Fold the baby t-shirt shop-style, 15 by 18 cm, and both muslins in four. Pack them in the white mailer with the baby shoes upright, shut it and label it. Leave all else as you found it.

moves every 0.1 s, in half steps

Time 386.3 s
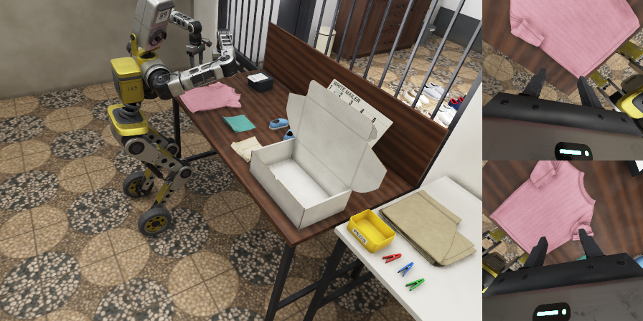C540 R489718696502599511599497511061e496671619 L450720714504600499446502416061e395666764

R503516539500528503495 L465524488500466506495
R503516539502528501500 L465524488500466506500
R503516537502530501494 L465522488502468507494e494492498
R503516537500530503500 L465522488502468507500e494492498
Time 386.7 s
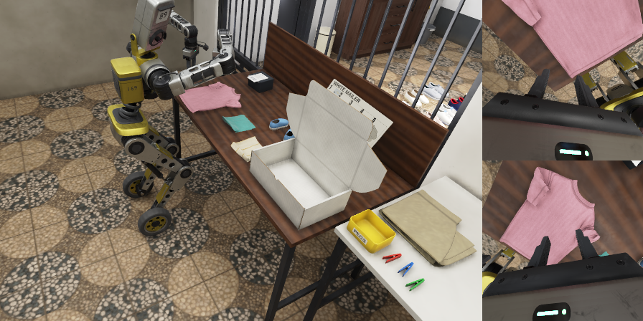C540 R489721704502599511600499491050e494672627 L444725712500600500466500406050e394666764

R501518538500528503497 L468522488500468506497e496496499
R494526537500530500500 L475528489499468504500
R486534535500534500497 L482534490500470503500
R481538534503534500500 L485536490499470502500
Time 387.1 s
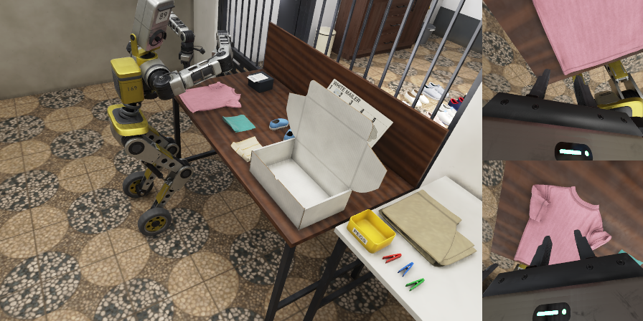C540 R488727713504599510594500465044e490674636 L437732709496600500493500400047e394666764

R481540531501534498497e484508531 L488534490499470502495
R481540531501534498500e481506534 L487534491499470502500
R480538533500534500500 L487536491499470502497
R481540534500534500500 L487536491500470503500
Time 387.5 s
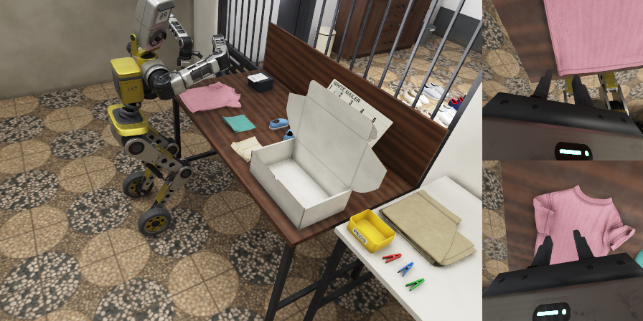C540 R484736720507599509581500442041e486677644 L434739707495600498516499401039e395668764

R481540534501534498495 L485536490500470503500
R480540533503534500500 L486536488499470502500
R480538533503534500497 L488536490500470500495
R480538533500534500500 L487536491500470500500e511504496
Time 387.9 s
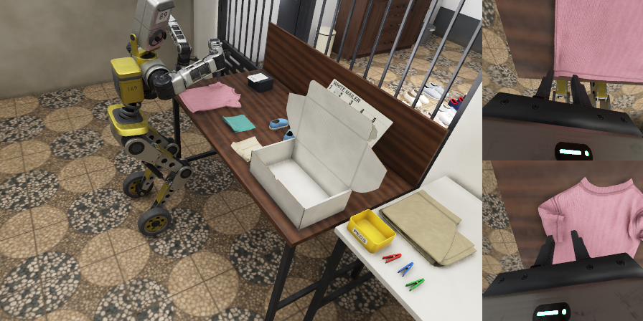C540 R479744727509599508563500423033e481682652 L431748705494600497538500408034e398671764

R482538530500530500500 L487534491499472502500e510506498
R489534519501518498500 L491528495499482502500
R496526507 L498524499
R500524500 L500522500
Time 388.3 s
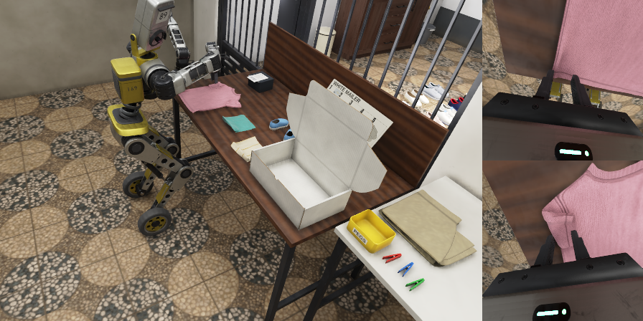C540 R477751732511599506551500414033e476686657 L429753703494600496551500414034e400672764

R501524498500500500500 L500522500
R500522500 L500522500
R500522500 L501520498
R500516500 L500514500
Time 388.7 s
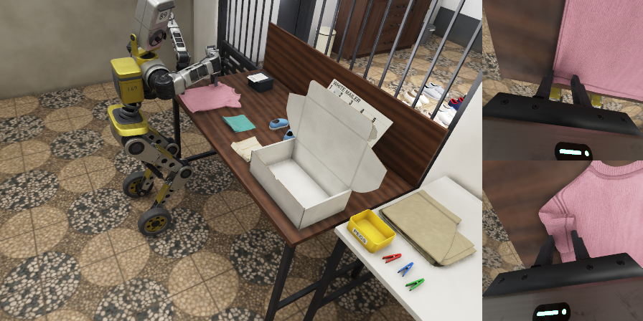C540 R477757732511599506551500414033e476689657 L429759703494600496551500414034e402675764

R500510500 L500510500
R500506500 L500508500
R500506500 L500508500
hold
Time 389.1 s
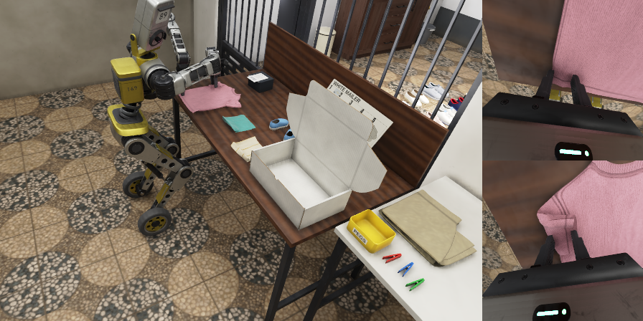C540 R477758732511599506551500414033e476690658 L429760703494600496551499414034e403676764

R500502500
R500500500500500500495 L500508500502500501495
hold
hold
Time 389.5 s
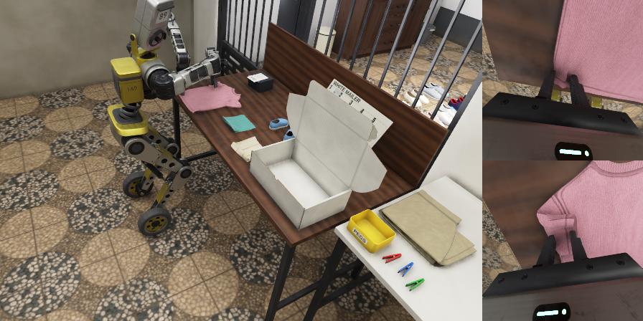C540 R477759732511599506551500414028e476690658 L429760703494600496550500414029e403676764

hold
R502500501500500500495 L499508502500500500495
hold
hold
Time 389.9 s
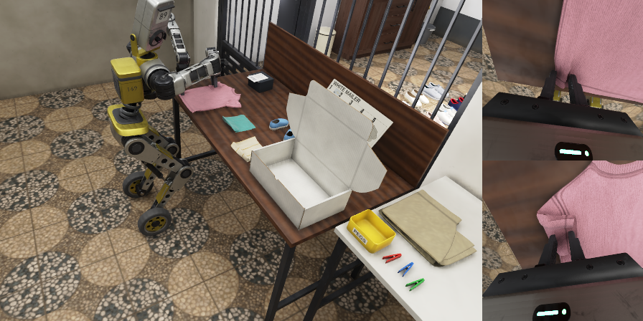C540 R477759732511599506551500414023e476690658 L430760703495600496550499414025e403676764

hold
R500502500500500500495 L497508503500500503494
hold
R500500500
hold
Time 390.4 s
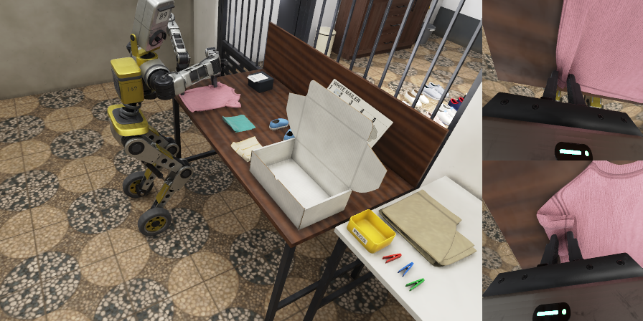C540 R477759732511599506551500414018e477691657 L430760703495600496550499414019e403676764

R500500500499500502496 L499508502502500501495
hold
hold
hold
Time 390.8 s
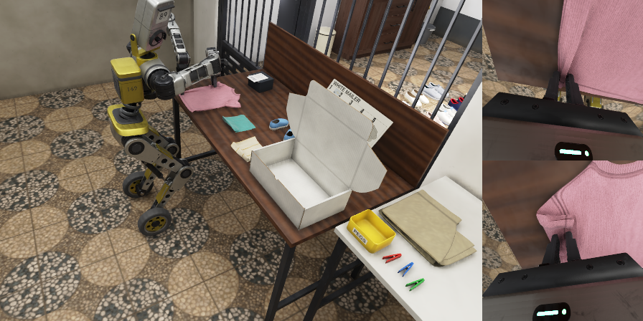C540 R477759731510599506551500414014e476691658 L430760703495600496550499414014e403676764

R502500501500500500496 L497508503502500501495
hold
R500500500500500500497
hold
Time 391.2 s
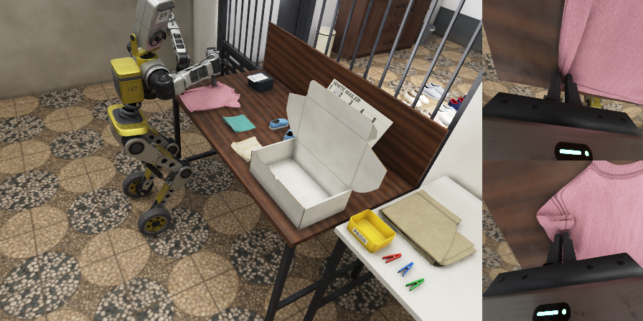C540 R477759731510599506551500414004e476691658 L430760703495600496550499414010e403676764

R502500501500500500505
hold
hold
hold
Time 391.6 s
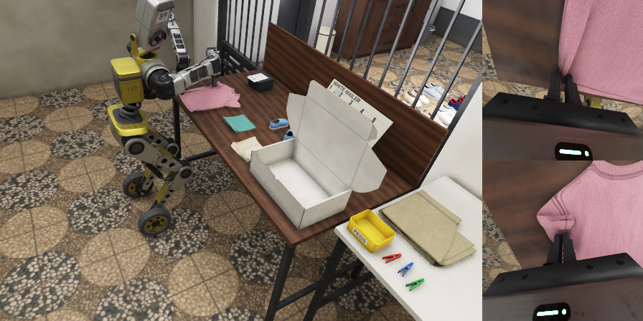C540 R477759732510599506551500414004e476691658 L430760703495600496550499414010e403676764

hold
hold
R500502500500500500497 L499508502500500503497
hold
hold
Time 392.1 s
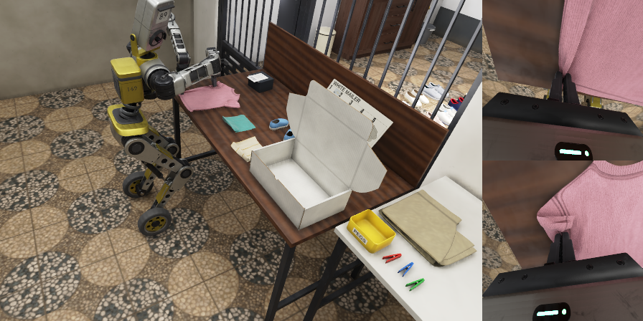C540 R477759732510599506551500414003e476691658 L430760703494600496550500414005e403676764

R500500500500500500505
R500500500500500500495
hold
hold
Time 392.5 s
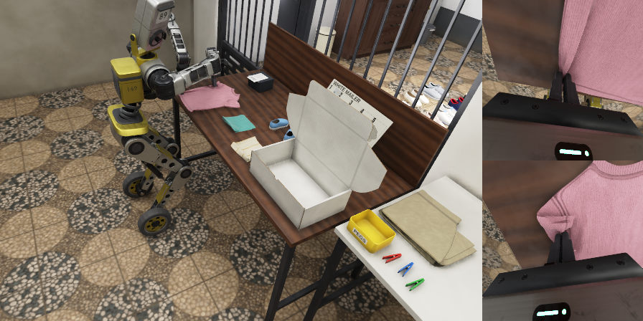C540 R477759731510599506551500414002e477691657 L430760703494600496550500414005e403676764

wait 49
R502498501 L499506502
R503488497e502484494 L498498499503500503500
R505478491 L500490497507500504500
R508474488 L501484496509500505500
